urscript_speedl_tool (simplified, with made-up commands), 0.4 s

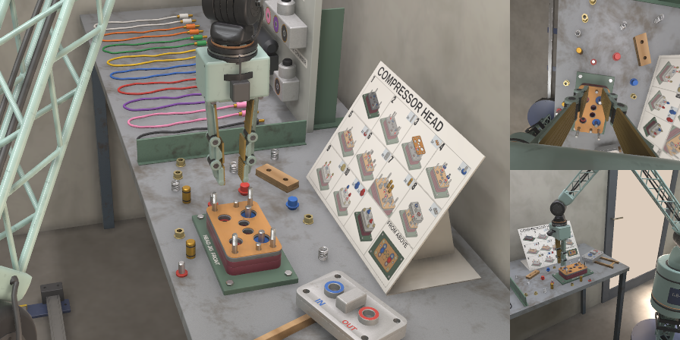R -24 799 1374, 1 100 -1, 96 0 29, 34. Base. Camera 930, 1 50 86, 100 -3 0

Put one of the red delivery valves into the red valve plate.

speedl(in_tool([0.164, -0.030, 0.082, 0.00, 0.00, 0.00]), a=5)
rq_move(206)
set_base([0.000, 0.000, 0.000])
